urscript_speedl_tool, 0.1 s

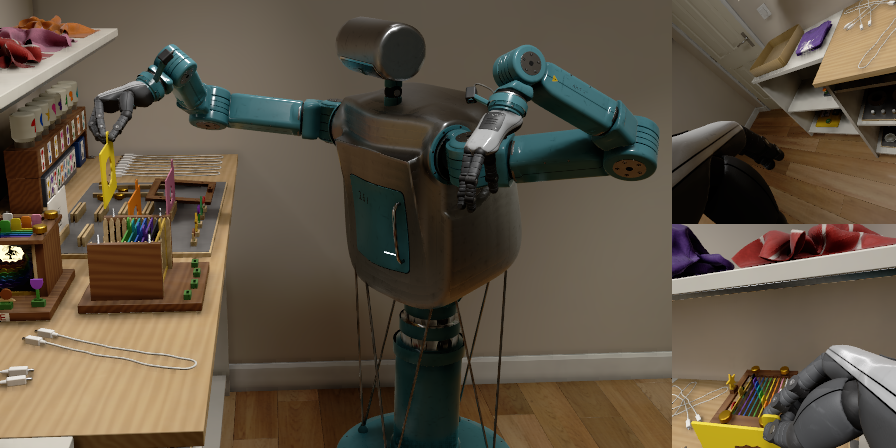R -441 356 1723, -4 65 -76, -100 -2 3, 0, tips 15 38 124, 24 51 126, 6 53 125. L 239 392 1434, 0 100 0, 52 0 85, 96, tips 15 12 123, 21 -106 124, 4 -106 125. Base. Camera 638, 0 30 96, 100 -1 0

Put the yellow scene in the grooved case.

speedl(in_tool([0.148, -0.096, 0.133, -0.03, 0.06, -0.01]), a=5) # right
rq_move(255) # right
set_thumb([0.000, 0.000, 0.000]) # right
set_index([0.000, 0.000, 0.000]) # right
set_middle([0.000, 0.000, 0.000]) # right
speedl(in_tool([0.000, 0.000, 0.000, 0.00, 0.00, 0.00]), a=5) # left
rq_move(0) # left
set_thumb([0.000, 0.000, 0.000]) # left
set_index([0.000, 0.000, 0.000]) # left
set_middle([0.000, 0.000, 0.000]) # left
set_base([0.000, 0.000, 0.00])
